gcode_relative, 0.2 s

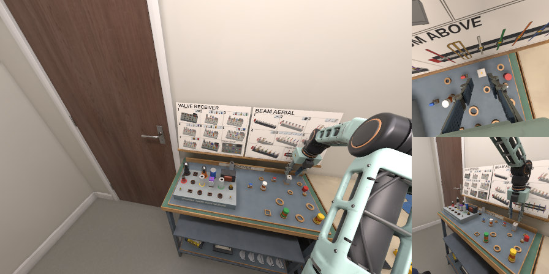R 623 -229 125, 23 1 -97, 0 -100 -1, 42. Base. Camera 7 150 713, 82 15 -55, 18 -98 0

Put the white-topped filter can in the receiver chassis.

G91 G1 X13.5 Y-5.1 Z-14.2
